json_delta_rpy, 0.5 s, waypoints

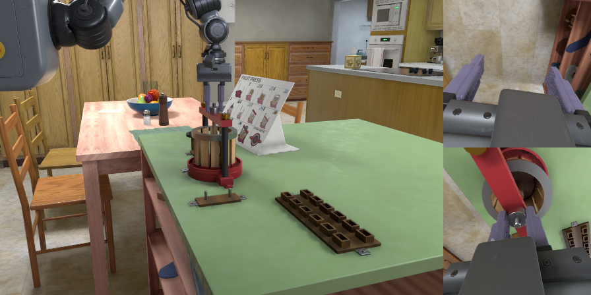R 35 -569 200, 0 0 -100, -9 -100 0, 27. L 387 63 298, 0 0 -100, 0 -100 0, 94. Base. Camera -1043 -420 380, 95 -15 -27, -16 -99 0

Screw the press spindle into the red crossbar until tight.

{"right": {"position": {"x": -0.1, "y": -0.1, "z": 3.1}, "rotation": {"roll": -0.2, "pitch": 0.2, "yaw": -59.3}, "grip": 0.21}, "left": {"position": {"x": -0.1, "y": -0.2, "z": -0.1}}, "base": {"forward": -0.7, "left": 0.0, "turn_left": 0.0}}
